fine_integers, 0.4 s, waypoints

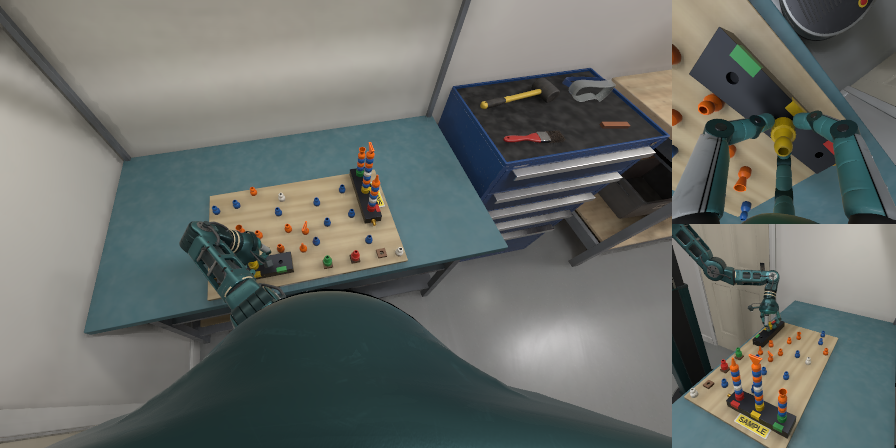R 448 230 62, -1 0 -100, -42 91 0, 27, tips 0 -22 151, 19 11 152, -19 11 151. Base. Camera 97 -4 869, 51 -3 -86, -5 -100 0
44812,22983,6167,6800,-30619,-21,2696,0,-2171,15095,1861,1075,15164,-1917,1107,15142,0,0,0

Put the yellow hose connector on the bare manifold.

44840,22970,6147,18755,-25208,-17,2602,0,-2002,15083,1820,1043,15133,-1846,1058,15147,6,0,2
